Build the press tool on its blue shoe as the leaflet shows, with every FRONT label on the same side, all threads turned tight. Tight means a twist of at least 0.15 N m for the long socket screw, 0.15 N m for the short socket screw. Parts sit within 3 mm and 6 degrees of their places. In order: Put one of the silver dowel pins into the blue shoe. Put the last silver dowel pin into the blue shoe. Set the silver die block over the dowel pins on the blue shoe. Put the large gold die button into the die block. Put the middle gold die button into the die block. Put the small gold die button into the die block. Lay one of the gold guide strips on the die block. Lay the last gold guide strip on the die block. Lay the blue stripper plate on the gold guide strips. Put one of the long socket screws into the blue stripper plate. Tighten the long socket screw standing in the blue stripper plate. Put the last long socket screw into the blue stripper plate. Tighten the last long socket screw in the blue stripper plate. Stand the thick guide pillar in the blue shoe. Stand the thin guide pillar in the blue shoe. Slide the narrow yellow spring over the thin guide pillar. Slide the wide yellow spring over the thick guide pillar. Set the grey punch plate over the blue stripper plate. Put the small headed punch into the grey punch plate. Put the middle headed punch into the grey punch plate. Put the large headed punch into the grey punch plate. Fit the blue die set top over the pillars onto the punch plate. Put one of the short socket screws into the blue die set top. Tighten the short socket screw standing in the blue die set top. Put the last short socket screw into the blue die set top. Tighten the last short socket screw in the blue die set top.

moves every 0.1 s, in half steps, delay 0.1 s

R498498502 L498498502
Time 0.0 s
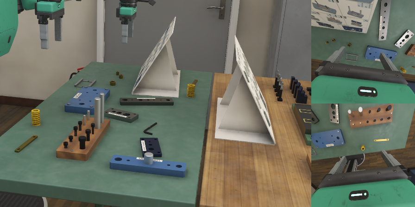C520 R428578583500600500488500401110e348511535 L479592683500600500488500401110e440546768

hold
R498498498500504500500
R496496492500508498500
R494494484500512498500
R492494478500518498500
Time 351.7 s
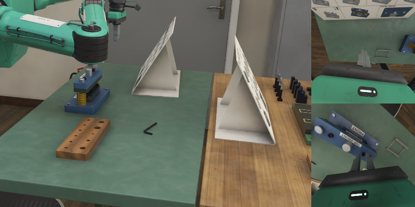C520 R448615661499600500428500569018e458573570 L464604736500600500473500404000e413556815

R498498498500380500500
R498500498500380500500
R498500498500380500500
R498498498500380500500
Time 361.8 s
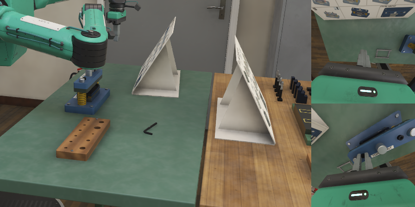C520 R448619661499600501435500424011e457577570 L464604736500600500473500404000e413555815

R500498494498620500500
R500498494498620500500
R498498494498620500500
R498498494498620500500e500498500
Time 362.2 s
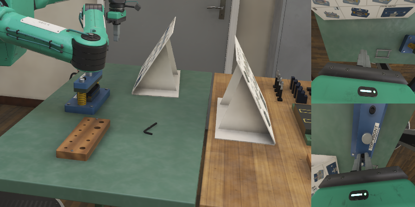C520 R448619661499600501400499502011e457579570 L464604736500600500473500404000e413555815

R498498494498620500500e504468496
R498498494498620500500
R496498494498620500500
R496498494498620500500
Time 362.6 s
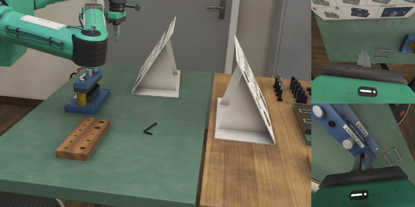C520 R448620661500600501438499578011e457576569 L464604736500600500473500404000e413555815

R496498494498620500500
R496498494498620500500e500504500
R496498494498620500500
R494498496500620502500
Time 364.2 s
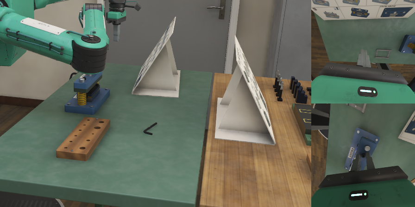C520 R448618661499600500590501543018e457578570 L464604736500600500473500404000e413555815

R498486498500418500500e504454494
R498496498500390500500e502476496
R498498498500380500500
R500498500500378500500
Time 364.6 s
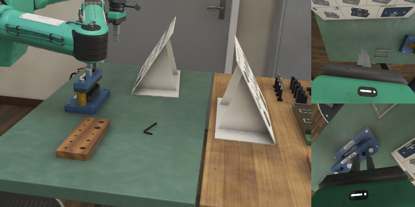C520 R448616661500600500540500592018e458571570 L464604736500600500473500404000e413555815

R498498500500378500500
R496500498500380500500
R498498498500380500500
R498498498500378500500
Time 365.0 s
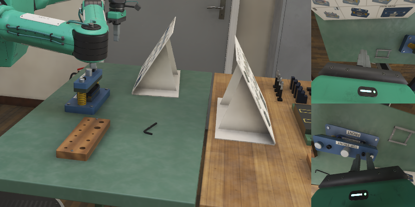C520 R448616661500600500454500589018e458571570 L464604736500600500473500404000e413555815

R498498498500378502500
R498500498500380502500e498496496
R498500498502380500500
R498498498502380500500
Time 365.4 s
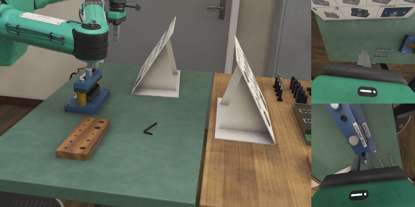C520 R448616661500600500402500521018e458570569 L464604736500600500473500404000e413554815

R498500498500380500500
R500498498500378500500
R498498498500378500500
R496498498500380500500
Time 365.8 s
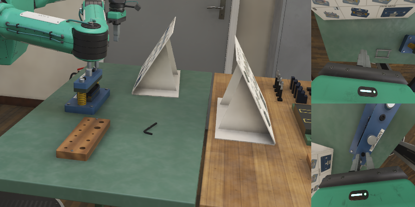C520 R448616661499600500422500437018e458570569 L464604736500600500473500404000e413554815

R496498498500380500500
R498498498500378500500
R498498498500378500500
R498500498500380500500
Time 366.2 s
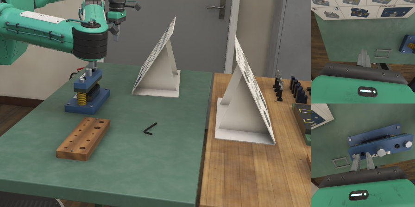C520 R448616661499600500500500400018e458570569 L464604736500600500473500404000e413554815

R498500498500380500500
R498506498500400500500
R498518498500438500500
R498522500500470500500
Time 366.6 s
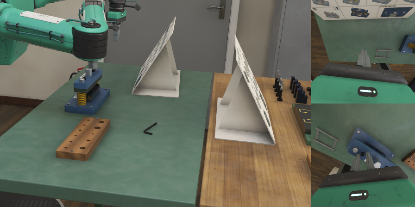C520 R448618661499600500564501423018e458571569 L464604736500600500473500404000e413554815

hold
R498502498
hold
hold
R498498498500500500482
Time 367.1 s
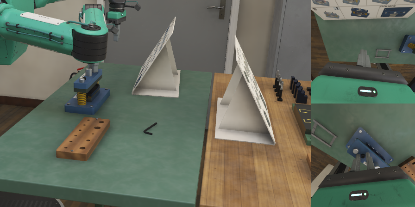C520 R448620661499600500567501426018e458572569 L464604736500600500473500404000e413554815

hold
hold
hold
R498498498500520500500
R498498498500554500500
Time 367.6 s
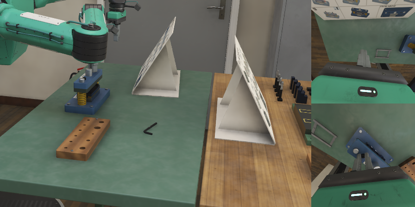C520 R448620661499600500567501425012e458572569 L464604736500600500473500404000e413554815

R498498498500584500500
R500498498500606500500
R500498498500616500500
R500498496500620500500
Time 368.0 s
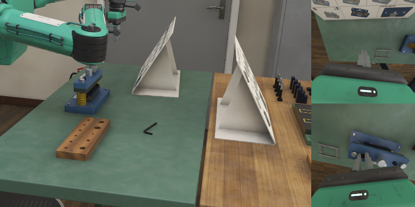C520 R448620661499600500508500400012e457574569 L464604736500600500473500404000e413554815

R500498496500620498500
R500498496500620498500
R500498496500622500500
R500498496500622500500
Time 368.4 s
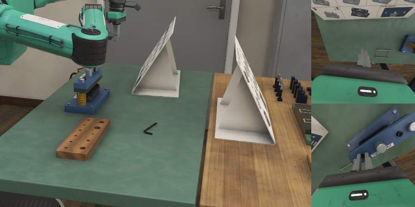C520 R448620661499600501428500431012e457576569 L464604736500600500473500404000e413554815

R498498494500620500500
R498498494498620500500
R498498494498620500500
R498498494498620500500
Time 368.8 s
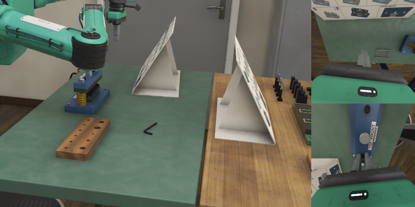C520 R448620661499600501401499512012e457578570 L464604736500600500473500404000e413554815

R496498494498620500500
R496498494498622500500e502482498
R496498494498620500500e504466496
R496498494498620500500
